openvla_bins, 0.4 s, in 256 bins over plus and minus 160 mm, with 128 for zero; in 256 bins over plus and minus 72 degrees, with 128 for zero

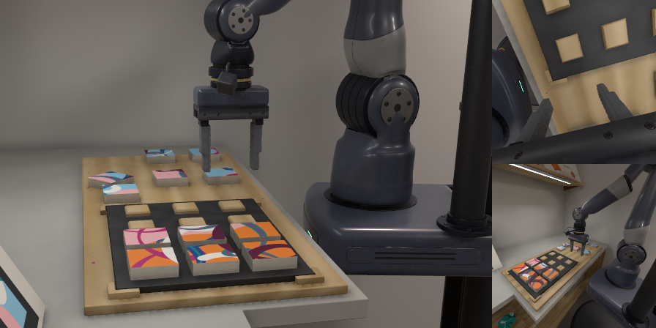R -25 -2 1069, -1 97 23, -97 5 -24, 67. Camera 338, 2 -97 -25

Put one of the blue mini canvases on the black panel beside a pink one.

114 116 204 128 127 128 156
